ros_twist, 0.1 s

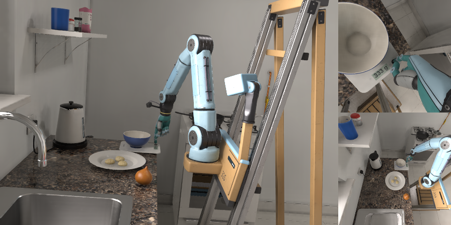R 406 -361 67, -17 50 -85, 27 -80 -53, 0, tips 33 78 94, 29 110 121, 5 40 64, -10 37 58, -22 38 55. Camera 487 1487 600, -6 -98 -20, -99 4 9

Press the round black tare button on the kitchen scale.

twist: {linear: {x: -0.002, y: -0.001, z: 0.165}, angular: {x: 0.00, y: 0.00, z: 0.00}}
gripper: {position: 0.000}
thumb: {thumb_x: 0.000, thumb_y: 0.000, thumb_z: 0.000}
index: {index_x: 0.000, index_y: 0.000, index_z: 0.000}
middle: {middle_x: 0.000, middle_y: 0.000, middle_z: 0.000}
ring: {ring_x: 0.000, ring_y: 0.000, ring_z: 0.000}
little: {little_x: 0.000, little_y: 0.000, little_z: 0.000}
